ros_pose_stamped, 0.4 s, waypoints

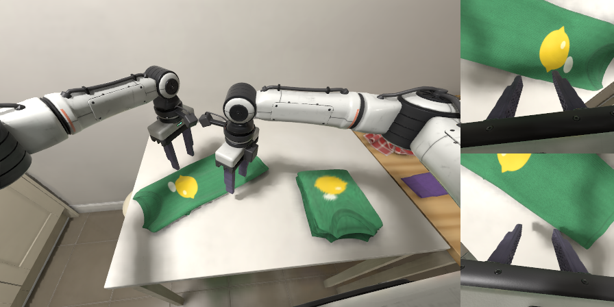R 452 -101 83, 0 1 -100, 72 -70 0, 61. L 573 51 82, -1 0 -100, -72 70 0, 60. Base. Head -12 47. Camera 148 -17 537, 67 -14 -73, -21 -98 0
right_pose: {position: {x: 0.4525, y: -0.1008, z: 0.0826}, orientation: {x: -0.921, y: -0.389, z: -0.002, w: 0.003}}
right_gripper: {position: 0.0605}
left_pose: {position: {x: 0.5726, y: 0.0505, z: 0.0819}, orientation: {x: 0.388, y: -0.921, z: -0.001, w: 0.003}}
left_gripper: {position: 0.0597}
base: {forward: 0.0000, left: 0.0000, turn_left: 0.000}
head: {pan: -0.210, tilt: 0.820}

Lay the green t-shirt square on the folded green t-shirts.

right_pose: {position: {x: 0.4616, y: -0.0345, z: 0.0548}, orientation: {x: -0.984, y: -0.178, z: -0.002, w: 0.000}}
left_pose: {position: {x: 0.5907, y: 0.0114, z: 0.0537}, orientation: {x: 0.174, y: -0.985, z: 0.001, w: -0.001}}
base: {forward: -0.0003, left: 0.0000, turn_left: 0.000}
head: {pan: -0.211, tilt: 0.820}
